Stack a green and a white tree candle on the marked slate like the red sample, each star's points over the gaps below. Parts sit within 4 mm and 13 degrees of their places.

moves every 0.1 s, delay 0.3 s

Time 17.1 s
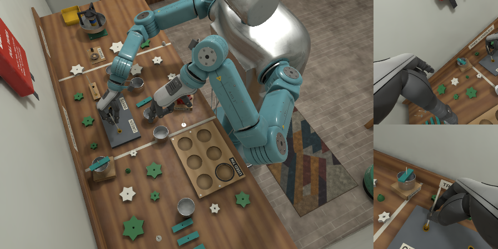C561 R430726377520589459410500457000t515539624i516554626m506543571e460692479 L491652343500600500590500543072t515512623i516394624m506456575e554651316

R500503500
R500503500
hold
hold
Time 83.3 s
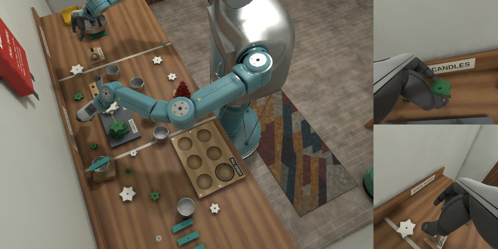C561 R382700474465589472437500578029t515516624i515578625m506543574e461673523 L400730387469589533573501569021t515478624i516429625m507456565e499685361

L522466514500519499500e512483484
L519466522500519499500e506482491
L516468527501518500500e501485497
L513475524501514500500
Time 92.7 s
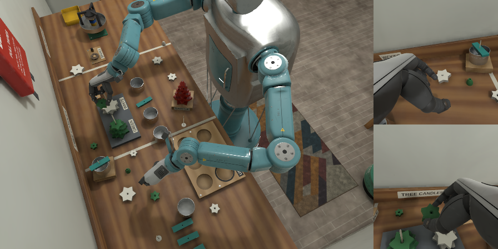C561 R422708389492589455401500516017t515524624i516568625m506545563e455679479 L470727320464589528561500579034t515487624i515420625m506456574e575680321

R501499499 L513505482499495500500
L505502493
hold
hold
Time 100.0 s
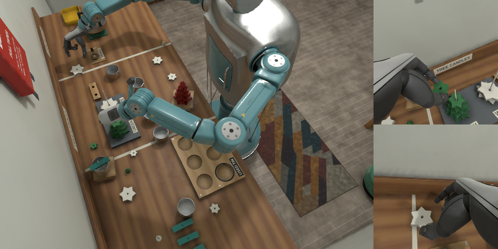C561 R370730472495589455401500512041t515508624i515585626m506543574e457686533 L434703369481589541590500543014t515474624i515435625m507455563e533673334

hold
hold
R499505491 L497503505
R498511483 L494506511
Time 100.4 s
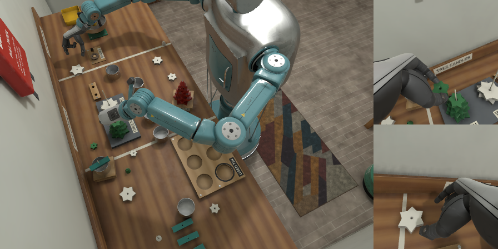C561 R367731476495589455401500512041t515508624i515585626m506543574e457686532 L434704369481589541590500543014t515474624i515435625m507455563e533673334

R498515477 L492507516
R498515478501500500500 L492506516
R498516482 L495505512
R499518489 L497506507
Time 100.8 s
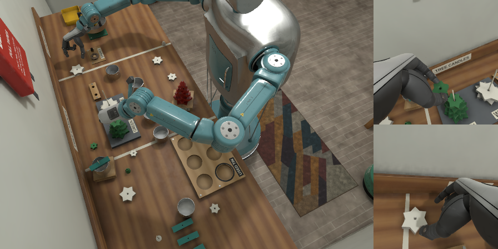C561 R366734473495589455401500512041t515508624i515585626m506543574e456687530 L433705371481589541590500543014t515474624i515435625m507455563e532673335

R500518495 L499507503
R500517499 L500508501
R500513500 L500510500
R500509500 L500513500
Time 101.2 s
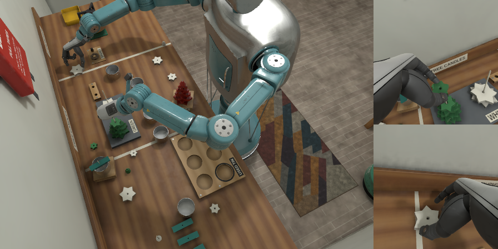C561 R366741465495590456401500512041t515508624i515585626m506543574e455691522 L430707376481589541590500543014t515474624i515435625m507455563e529675338

L500517500
L500520500
R500500500 L500522499
L500521499
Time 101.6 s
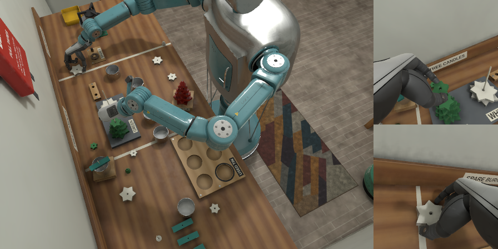C561 R366746465495589456401500512041t515508624i515585626m506543574e455693520 L430711376481589541590500543014t515474624i515435625m507455563e529677338

L500516500
L500510500
L500505500
hold
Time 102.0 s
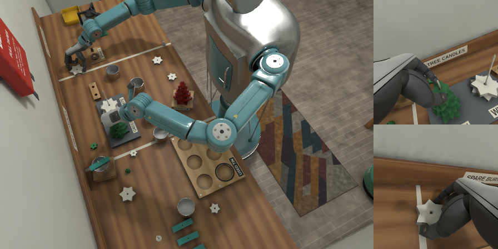C561 R366747465495589456401500512041t515508624i515585626m506543574e455693520 L430720376481589541590500543014t515474624i515435625m507455563e529682338

hold
hold
Rt500505500i500496500 Lt500495499i501505499
Lt501500500i500501500
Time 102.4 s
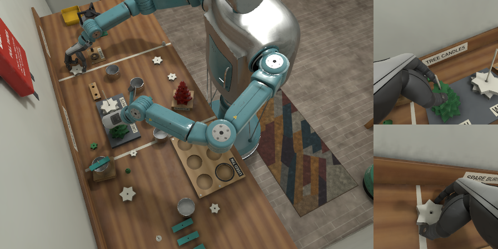C561 R366747465495589456401500512041t515508624i515585626m506543574e455693520 L430723376481589541590500543014t515474624i515435625m507455563e530683339

Rt500505500i500496500 Lt500501500i500499500
Rt500504500i500495500 Lt500502500i500498500
Rt500503500i500495500 Lt500502500i500498500
Rt500503500i500495500 Lt500503500i500497500
Rt500499500i500499500 Lt500508500i500491500m500501504
Rt500504500i500496500m500500499 Lt500512500i500486500m500501506
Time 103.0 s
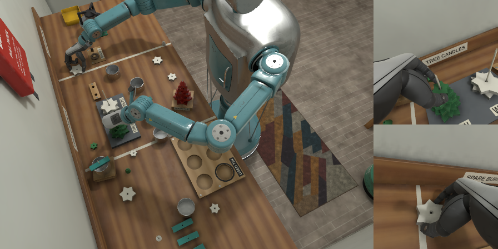C561 R366747465495589456401500512033t515514624i515580626m506543574e455693520 L430723376481589541590500543016t516476625i515433625m507455563e530683339

Rt501508499i501492499m500500497 Lm500500506
Rt501511499i501490499 Lm499500506
Ri501490498m500500497 Lm499500505
Rt500512499i501488498m500500497 Li500499500m500501504
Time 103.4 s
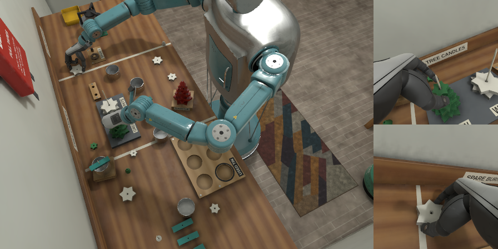C561 R366747465495589456401500512031t515514624i515577626m506543574e455693520 L430723376481589541590500543028t515483625i515424626m507456566e530683339

Rm500500497
Rm500500497
R500495500m500500497 L500496500
R500485500 L500488499e499491498
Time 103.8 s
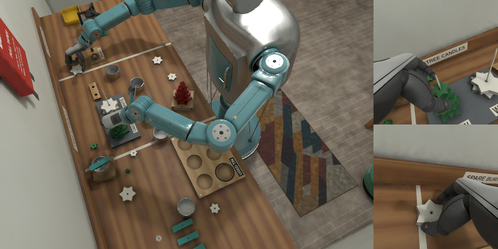C561 R366747465495589456401500512029t515516624i515576625m506543570e455693520 L430723376481589541590500543037t515489624i515418625m506456573e530683339

R503474495500498500500m500500497e497487507 L502477495e502485495
R508468487500496500500 L506467488
R516467478500494500500 L513466477500499500500
R523471468500491500500m500501498 L520476465500497499500
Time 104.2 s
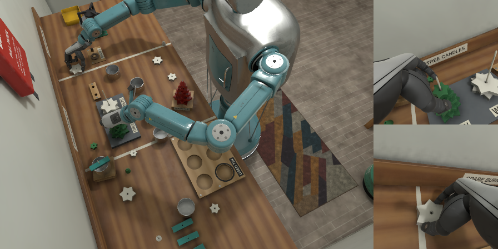C561 R366744465495589456401500512029t515516625i515576625m506544567e455692521 L430721376481589541590500543037t515489624i515418625m507457574e529682338

R527474461500489499500 L525486457500495499500
R528475459500488499500 L527492454500495500500
R528474459499488500500e496490492 L528495454500495500500e536496482
R529475460499489500500e496489490 L528496454500495500500e535495484
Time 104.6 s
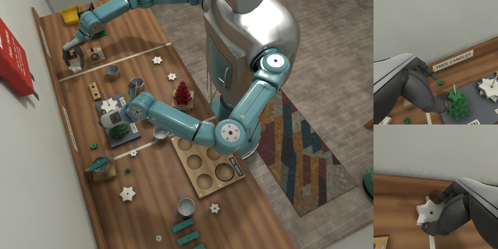C561 R372731456498590455400500503029t515516625i515576625m506544564e454687524 L435709367480589540589500545037t515489624i515418625m507457574e535676333

R529475460500489500500 L528496453500495500500
R528475459500488499500 L528496453500495500500
R528475459500488499500 L528496453500495500500
R528475460500489500500 L528496454500495499500
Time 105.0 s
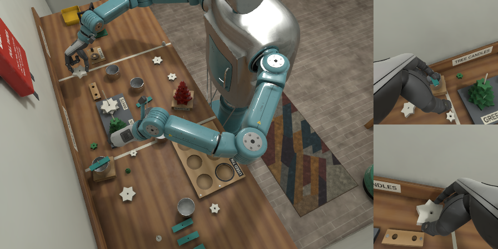C561 R384721439506589455401500487029t515516625i515576625m506545563e452683521 L447706347477589539586500552037t515489624i515418625m507457574e550674326

R528476460500488500500 L528496454500495499500
R528477459499486500500e497488474 L528496453500495500500
R529481457499486499500 L528496453500495500500
R530486456500488500500 L528496454500495500500
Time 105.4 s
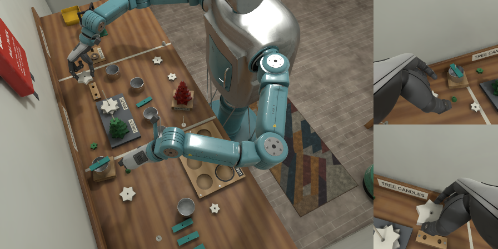C561 R396710422514589457404500470029t515516625i515576625m506545563e451680512 L458704327474589537582500558037t515489624i515418625m507457574e563674322

R531494456500490500500 L528497454500495500500e519495499
R531500456500490500500 L528496453500495500500
R528503461499490500500 L528495453500495500500
R521503470499492500500 L528496454500495500500
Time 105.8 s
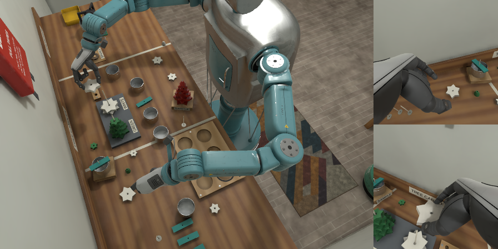C561 R409702404522589461412501453029t515516625i515576625m506545563e450676500 L470702308471589535577500564037t515489624i515418625m507457574e573673321

R512503482500495500500 L524497461500496500500
R505501492t502512498i501489498 L518497470500497500500
L511499482500498499500
R500500501 L504499492
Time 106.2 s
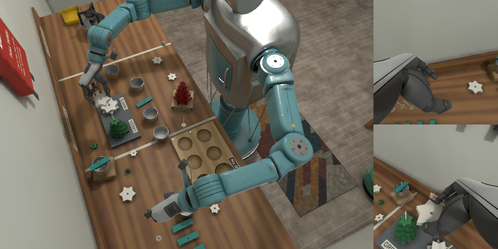C561 R421702388527589463419500441029t515516625i515576625m506545563e452677488 L482701288469589533573500569037t515489624i515418625m507457574e578672321

hold
hold
hold
B500500499
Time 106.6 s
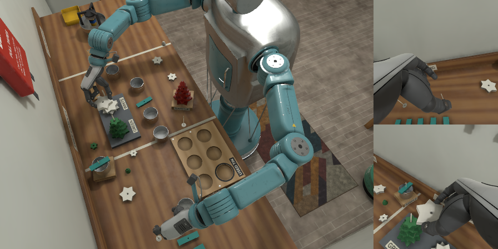C561 R422703386527589464420500440029t516516624i515576625m506545563e452677486 L487700279468589532570499571037t515489624i515418625m507457574e578672321

B500500489
B500500472
B500500455
B499500447
L500500501 B499501448
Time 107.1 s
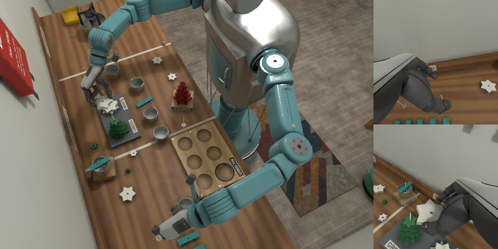C561 R422703388527589464420500441029t516516624i515576625m506545563e453677487 L485700280469589533571499570037t515489624i515418625m507457574e577672320

B499501459
B500500476
Rt500511499
hold
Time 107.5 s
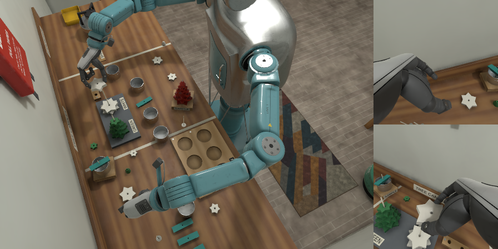C561 R412703411521589460412500453029t516516624i515576625m506545563e458677505 L459700295474589537581499559037t515489624i515418625m507457574e556672321

hold
hold
hold
L500509500
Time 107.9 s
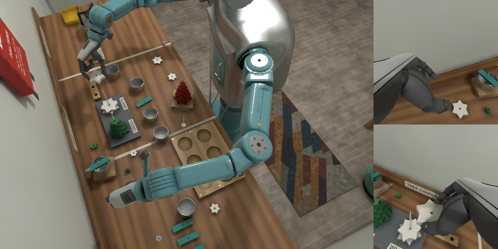C561 R411703418520589459410500457029t516516624i515576625m506545563e460677510 L453700300476589538583499555037t515489624i515418625m507457574e550672322

L500521500
L500536500
L499546500
L499551500
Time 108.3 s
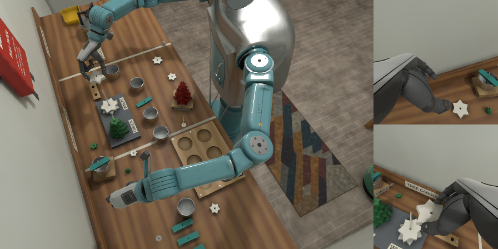C561 R411703418520589459410500457029t516516625i515576625m506545563e460677509 L453701300475589538583499556037t515489624i515418625m507457574e551672322

L500550500
L500541500
L500528500500500501500
L500514500
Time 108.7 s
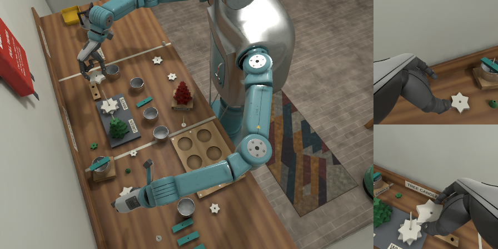C561 R411703418520589459410500457029t516516625i515576625m506545563e460677509 L452719300476589538583499555037t515489624i515418625m507457574e552678322

hold
hold
hold
hold
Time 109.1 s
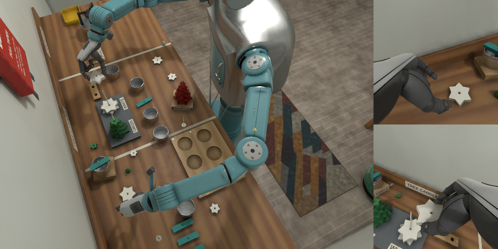C561 R411703418520589459410500457029t516516625i515576625m506545563e460677509 L453732300475589538583500555037t515489624i515418625m507457574e551682323

hold
hold
L500500499
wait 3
R503503495 L496505508
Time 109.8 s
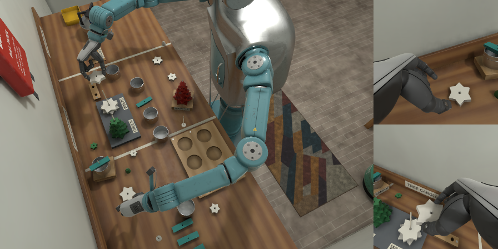C561 R411703418520589459410500457029t516516625i515576625m506545563e460677509 L453732300475589538583500555037t515489624i515418625m507457574e551682323

R505505489 L490510515
R508506483 L487513519
R509506481 L487515519499500500500e492502502
R510505481 L490517515
R507505485t500512498 L494518509
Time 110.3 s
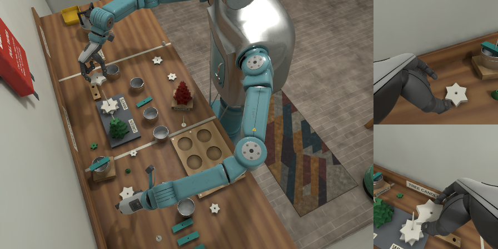C561 R412704416520589459410500457029t516516625i515576625m506545563e460677508 L451734303475589538583500555037t515489624i515418625m507457574e550683323

R505505490 L498519504
R503505494 L499517501
R501506498 L500513500
R500509500 L500509500
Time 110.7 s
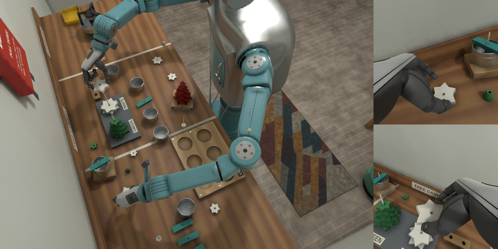C561 R415706408520589459410500457029t515516624i515576625m506545563e461678503 L446740309475589537583500555037t515489624i515418625m507457574e547685324

R500511501
R500514500
R500522500
R500531500
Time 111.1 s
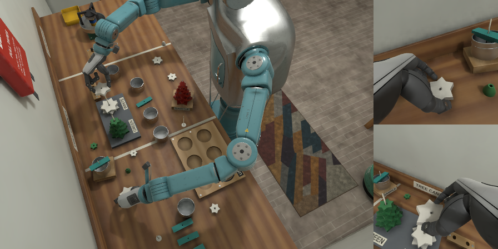C561 R416709407520589459410500457029t515516624i515576625m506545563e461679502 L446746309475589537583500555037t515489624i515418625m507457574e546687325

R499535500
R500535500e503515501
R500534500
R500532501
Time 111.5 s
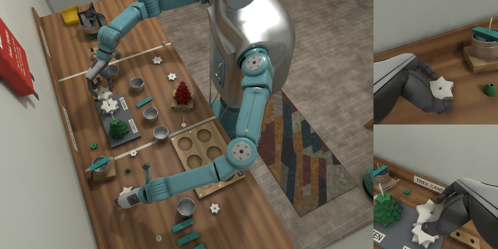C561 R416718407520589459410500457029t515516624i515576625m506545563e462684502 L446747309475589537583500555037t515489624i515418625m507457574e546687325

R500524500
R500514500
hold
hold
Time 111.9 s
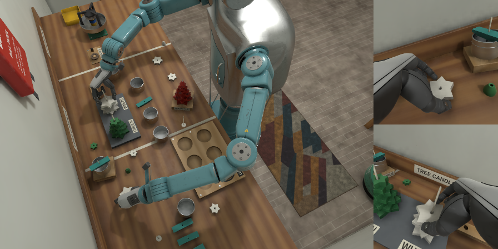C561 R416733407520589459410500457029t515516624i515576625m506545563e464691502 L446747309475589537583500555037t515489624i515418625m507457574e546687325

R500500500
hold
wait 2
Rt500509499i500492499 Lt500497500i500503500
Rt500503500i500497500 Lt500495500i500505500
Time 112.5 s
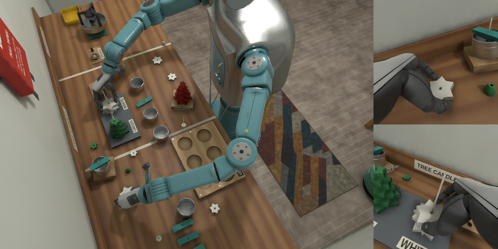C561 R416736407520589459410500457029t515516624i515576625m506545563e464693501 L446747309475589537583500555037t515489624i515418625m507457574e546687325

Rt500499500i500501500 Li500505500
Rt500499500 Lt500496500i500505500
Rt500498500i500502500 Lt500496500i500505500
Rt500498500i500502500 Lt500496500i500505500
Rt500494500i500506500m500500502 Lt499500500i500501500
Rt500494500i500508500m500499506 Lt500497499i500504499
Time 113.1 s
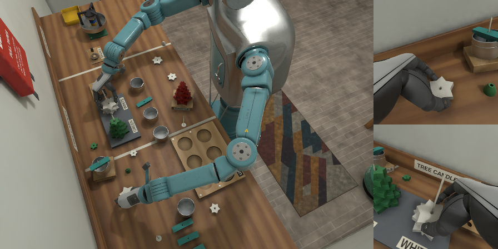C561 R416736407520589459410500457032t515514624i515578625m506545563e464693501 L446747309475589537583500555029t515484624i515423626m507457574e546687325

Ri500506500m500498507 Lt500493499i500508499m500500498
Rm500499507 Lt501489498i501510498m500500497
R500499500m500500505 L500498500m500500497
R500492500m500501504 L500490500t501488498i502511498m500500497
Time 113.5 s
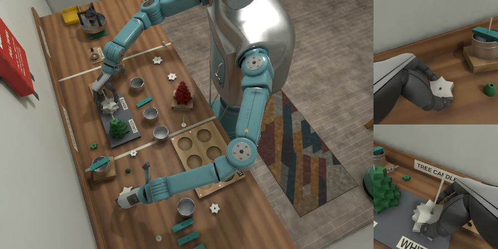C561 R416736407520589459410500457039t515509624i515583625m506544565e464693501 L446747309475589537583500555027t515483624i515426625m507457574e546687325

R499483502 L500480502i501511498m500500497
R497472508 L500471511500499500500m500500497
R496467515 L500466522500498500500m500500497
R500474522500496500500 L499468535500496500500
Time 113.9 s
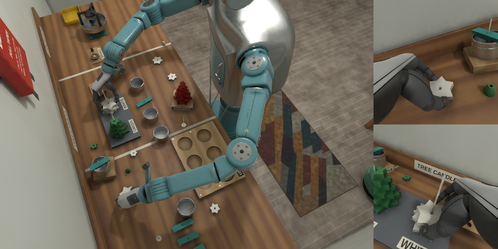C561 R416735407520589459410500457042t515507624i515586625m506543573e464693501 L446745309475589537583500555025t515482624i515427625m507457570e546687325

R507486527500491500500e496493529 L498472544500495500500m500500497
R514497532500486500500 L498475548501494500500
R519502537500483500500 L498475549501494500500
R522506539500481499500 L498475549501494500500t500489499m500499498e491493501
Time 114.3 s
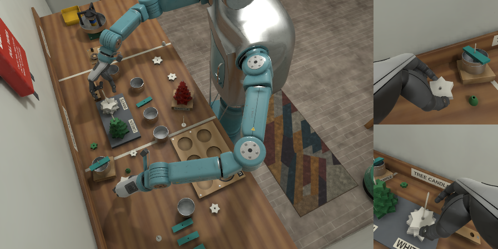C561 R415723412520589460411500455043t515507624i515586625m506544574e462688507 L446732318474589536581501558025t515482624i515427625m507457567e551681323

R523506540500481499500 L497474549500495500500
R523507540500481499500 L498474549500495499500
R522507539500481500500 L498475549501494499500
R522507539500480500500 L498475549501494500500
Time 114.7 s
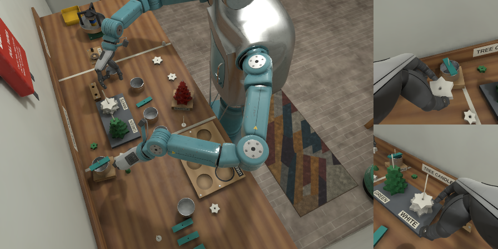C561 R423724427529589465423500436043t515507624i515586625m506544574e463689523 L445721338470589534576500565025t515482624i515427625m507456564e550678323

R523507540500480499500 L497475549501494500500e468494510
R523506540500481499500 L495477549500494500500e461492515
R523506539501481499500 L491480550500494500500e457492520
R522506539501481499500 L485486550500494500500
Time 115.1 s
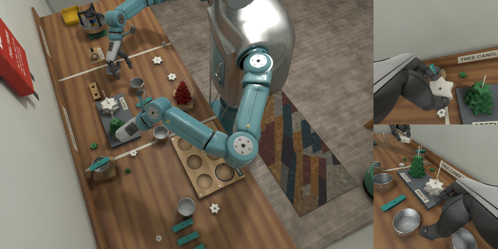C561 R433726444537589474443499418043t515507624i515586625m506544574e467692537 L444711359468589532571500571025t515482624i515427625m507456563e541677325

R522506539500481500500 L478492548500495500500
R523508539500481500500 L471500545500495499500
R522507537500482499500 L468504541500495500500e458499538
R517504530501486499500 L474505533500496500500e469498532
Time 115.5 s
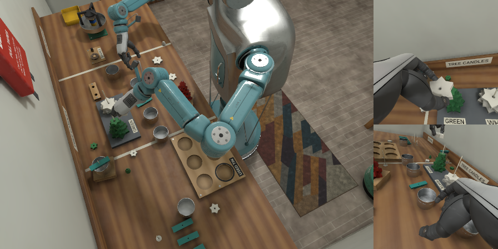C561 R443728462543589486468500405043t515507624i515586625m506544574e472693548 L440702379465589529564500577025t515482624i515427625m507456563e523674333

R512503521501490499500 L482504522500497501500
R506501510 L491502511
R502501503500498500500
hold
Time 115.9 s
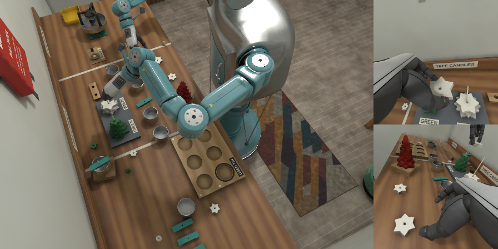C561 R451731477545589496492500400043t515507624i515586625m506544574e477694556 L429703397464589526558500581025t515482624i515427625m507456563e506674348

hold
hold
hold
hold
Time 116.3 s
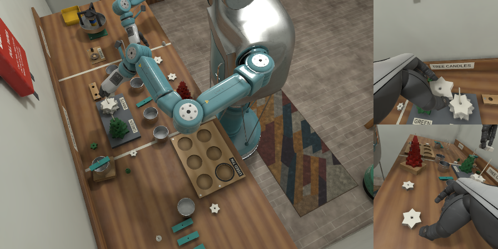C561 R453732480545589499497500400043t515507624i515586625m506544574e478694557 L426704399463589526557500582025t515482624i515427625m507456563e503674351

R500500499
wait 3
L496502503
L491504506
L486505510500499500500
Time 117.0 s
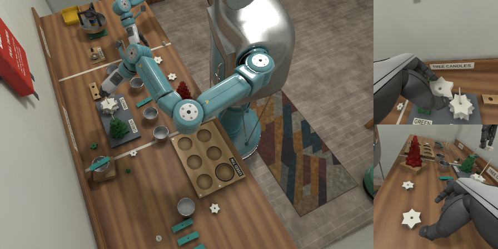C561 R453732480545589499497500400043t515507624i515586625m506544574e478694556 L426704399463589526557500582025t515482624i515427625m507456563e504674351

L484505513
L485504512
L487504509
L492504505
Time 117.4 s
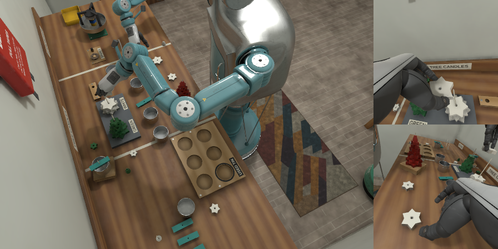C561 R453732480545589499497500400043t515507624i515586625m506544574e478694556 L422705402463589526557500582025t515482624i515427625m507456563e501675354

L496504504500500500500
L498505502
L499508501
L500511500
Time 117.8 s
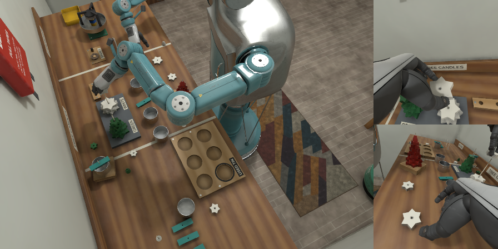C561 R453732480545589499497500400043t515507624i515586625m506544574e478694556 L417707406463589526556500583025t515482624i515427625m507456563e498675360

L500513499
L500520499e501507499
L500526500
L500529499
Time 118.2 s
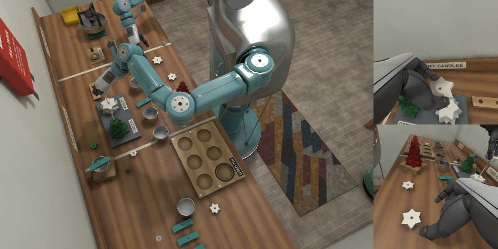C561 R453732480545589499497500400043t515507624i515586625m506544574e478694556 L417711406463589526556500583025t515482624i515427625m507456563e498677361

R500500500 L499530499
L500530499
L500528500
L500521500
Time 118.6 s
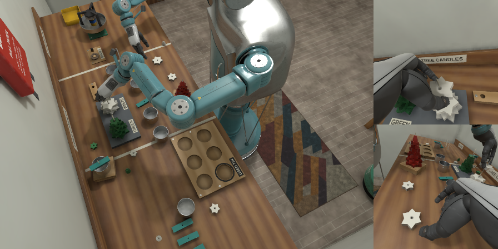C561 R453732480545589499497500400043t515507624i515586625m506544574e478694557 L417722406463589526556500583025t515482624i515427625m507456563e498682360

L500513500e500503501
L500505500
hold
hold
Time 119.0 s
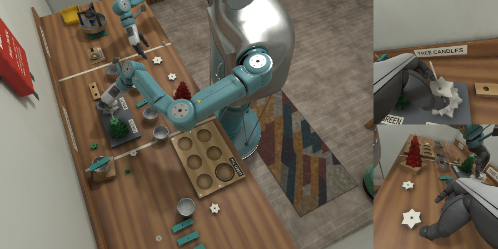C561 R453732480545589499497500400043t515507624i515586625m506544574e478694557 L417732406463589526556500583025t515482624i515427625m507456563e499688361

L500500500t501492499i501508499m500499500
Lt500497500i500503500m500499500
Lt500501500i500499500m500501500
Lt500501500i500499500m500501500
Lt500502500i500498500
Lt500502500i500498500
Lt500505500i500494500m500500502
